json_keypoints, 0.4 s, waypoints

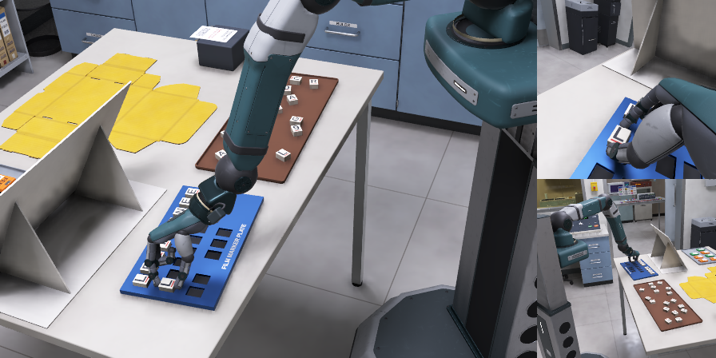R 700 119 27, 22 45 -87, 90 -44 0, 14, tips 16 26 124, 15 65 126, 7 44 64. Base. Camera 689 1049 937, -16 -78 -61, -97 23 -5
{"arm": {"points": [673.3, 65.0, 130.8, 684.5, 126.1, 26.7, 715.1, 111.2, 26.8], "thumb": [15.6, 25.8, 124.2], "index": [15.1, 65.4, 125.5], "middle": [6.6, 44.3, 64.5]}, "base": [0.0, 0.0, 0.000]}

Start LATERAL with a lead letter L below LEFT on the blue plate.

{"arm": {"points": [673.2, 64.9, 130.1, 680.9, 127.7, 26.0, 718.7, 109.4, 26.2], "thumb": [15.6, 20.5, 124.3], "index": [15.0, 70.8, 125.6], "middle": [6.6, 44.9, 64.0]}}
